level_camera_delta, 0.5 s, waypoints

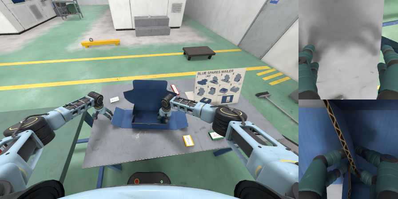R 112 688 384, -1 100 -1, -100 -1 2, 0, tips 18 3 126, 19 16 128, -19 6 125, -19 -7 125. L -360 677 400, -14 99 1, -99 -14 3, 112, tips 19 66 131, 19 -66 131, -19 -66 131, -19 66 131. Base. Head 0 50. Camera 707, 0 76 64, 100 0 0

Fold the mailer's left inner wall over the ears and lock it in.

R499512502501501499500t500518487i500476490m500485491r500516491 L541508503499500484500t500499500m500499500r500500500 B500500500
